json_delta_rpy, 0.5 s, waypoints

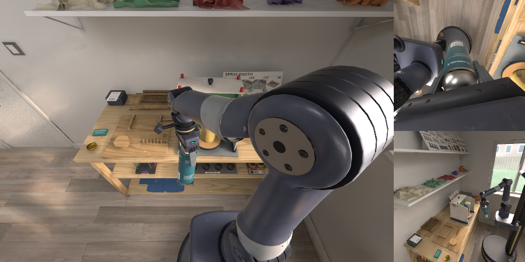R 320 185 299, -25 -6 -97, 88 41 -25, 65. Base. Head 0 49. Camera 19 154 786, 66 0 -75, 0 -100 0

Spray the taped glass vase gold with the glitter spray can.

{"arm": {"position": {"x": 45.8, "y": 99.4, "z": 6.2}, "rotation": {"roll": 0.2, "pitch": -0.4, "yaw": -20.0}, "grip": 0.50}, "base": {"forward": -0.1, "left": -0.1, "turn_left": 0.0}}
